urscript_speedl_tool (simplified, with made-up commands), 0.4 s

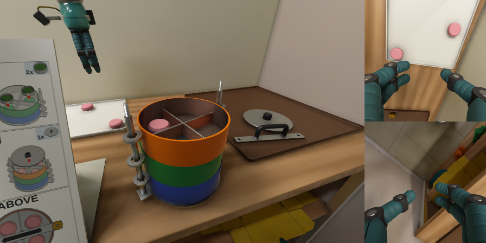R 442 116 97, 1 100 -1, -87 1 49, 30, tips 0 -24 145, 12 23 146, -12 23 147. L -274 74 475, 0 99 11, -46 -9 88, 48, tips 0 33 145, 12 -32 147, -12 -32 147. Base. Head 24 30. Camera 260, 0 50 87, 100 0 0

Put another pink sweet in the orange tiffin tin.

right: speedl(in_tool([0.000, 0.000, 0.000, 0.00, 0.00, 0.00]), a=5)
right: rq_move(195)
right: set_thumb([0.000, 0.000, 0.000])
right: set_index([0.000, 0.000, 0.000])
right: set_middle([0.000, 0.000, 0.000])
left: speedl(in_tool([0.109, 0.193, 0.041, -0.01, -0.06, -0.91]), a=5)
left: rq_move(158)
left: set_thumb([0.000, 0.000, 0.000])
left: set_index([0.000, 0.000, 0.000])
left: set_middle([0.000, 0.000, 0.000])
set_base([0.000, 0.000, 0.000])
set_head([0.00, 0.00])
